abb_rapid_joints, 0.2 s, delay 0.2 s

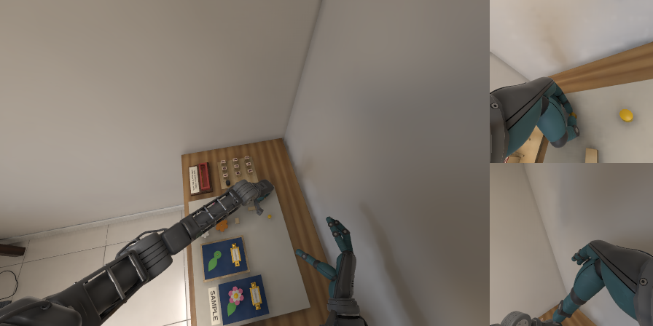R joints -46 14 -10 138 -7 -2 63, 372 -126 343, 62 68 -38, 77 -44 46, 96, tips 15 -12 123, 21 106 124, 4 106 125, -13 107 122. L joints 24 7 -42 60 21 -38 2, 562 38 25, 0 0 -100, -86 51 0, 1, tips 18 -34 107, 18 -57 108, 7 -44 69, -10 -41 61. Torso joints 573. Base. Camera 223 20 901, 48 15 -87, 31 -95 0
T_ROB_R: MoveAbsJ [-45.6,13.6,-9.7,137.9,-7.2,-2.4,62.7], vmax, fine, tool0;
T_ROB_R: g_MoveTo 96.0;
T_ROB_R: Set_thumb [14.9,-12.0,123.1];
T_ROB_R: Set_index [21.1,105.6,124.2];
T_ROB_R: Set_middle [3.9,106.3,125.3];
T_ROB_R: Set_ring [-12.5,106.7,121.6];
T_ROB_L: MoveAbsJ [23.8,7.5,-41.9,60.1,20.8,-38.0,2.0], vmax, fine, tool0;
T_ROB_L: g_MoveTo 1.3;
T_ROB_L: Set_thumb [17.8,-33.7,106.5];
T_ROB_L: Set_index [18.5,-56.5,108.1];
T_ROB_L: Set_middle [6.7,-43.6,68.7];
T_ROB_L: Set_ring [-10.2,-40.6,61.1];
Set_torso [573.0];
Set_base [0.0,0.0,0.0];

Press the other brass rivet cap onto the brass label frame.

T_ROB_R: MoveAbsJ [-45.8,13.6,-9.7,138.0,-7.2,-2.4,62.7], vmax, fine, tool0;
T_ROB_L: MoveAbsJ [19.2,12.0,-40.7,75.9,18.2,-47.1,6.0], vmax, fine, tool0;
T_ROB_L: g_MoveTo 0.0;
T_ROB_L: Set_thumb [18.7,-41.7,102.6];
T_ROB_L: Set_index [20.4,-47.4,103.2];
T_ROB_L: Set_middle [6.7,-44.6,65.8];
T_ROB_L: Set_ring [-10.2,-41.9,58.2];
Set_base [-0.1,-0.1,0.0];
